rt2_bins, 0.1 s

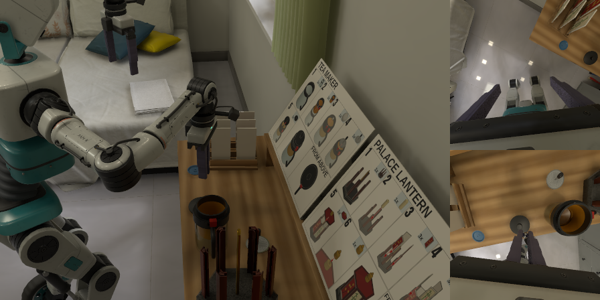R 352 -487 158, 0 0 -100, -82 -57 0, 13. L 370 -48 341, 0 0 -100, 0 -100 0, 128. Base. Camera -274 -1300 926, 54 63 -56, 76 -65 0

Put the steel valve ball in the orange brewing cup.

0 119 113 135 128 128 123 255 128 128 128 128 128 128 0 128 128 128
